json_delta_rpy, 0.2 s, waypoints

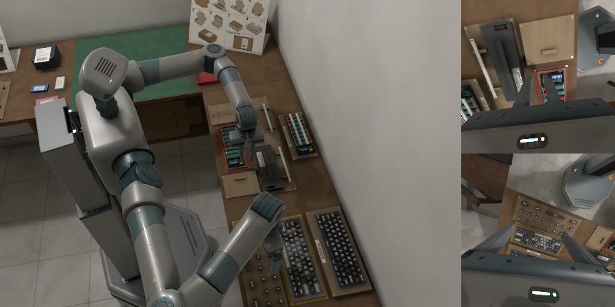R 356 -531 1050, 0 0 -100, 0 100 0, 128. L 499 -65 859, 0 0 -100, -98 21 0, 28. Base. Camera 120 -959 2191, 20 57 -80, 93 -37 -4

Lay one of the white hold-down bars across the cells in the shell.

{"right": {"position": {"x": 0.3, "y": -0.1, "z": -0.2}}, "left": {"position": {"x": 65.8, "y": -27.7, "z": -0.1}, "rotation": {"roll": -0.1, "pitch": -0.2, "yaw": 0.0}, "grip": 0.19}}
